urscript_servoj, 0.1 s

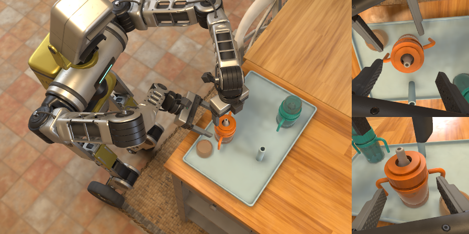R joints 118 -6 -125 116 -140 78 133, 456 59 93, 89 13 -45, 14 -99 0, 80. L joints 103 20 -85 77 -81 100 -149, 500 73 172, 3 -1 -100, 46 89 1, 84. Torso joints 404. Base. Camera 658 -483 1334, -23 37 -90, 89 45 -5
servoj([2.0529, -0.1027, -2.1733, 2.0216, -2.4468, 1.3670, 2.3191]) # right
rq_move(70) # right
servoj([1.7963, 0.3465, -1.4907, 1.3379, -1.4182, 1.7469, -2.6067]) # left
rq_move(60) # left
set_torso([0.404])
set_base([0.000, 0.000, 0.0000])

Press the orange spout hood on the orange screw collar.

servoj([2.1769, 0.0477, -2.0997, 2.0870, -2.3032, 1.2252, 2.1451]) # right
servoj([1.8199, 0.4696, -1.4708, 1.4789, -1.4563, 1.6940, -2.4869]) # left
set_base([0.000, 0.000, 0.0001])
